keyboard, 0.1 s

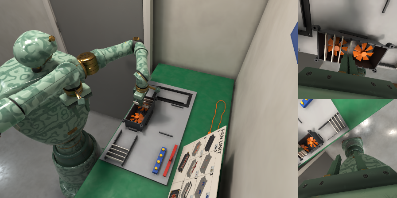R -289 625 547, 1 100 0, -68 1 -73, 40. L -52 811 769, -8 100 3, -37 0 -93, 2. Camera 918, 0 71 71, 100 1 0

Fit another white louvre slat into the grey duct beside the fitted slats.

L> d1 f4 x2
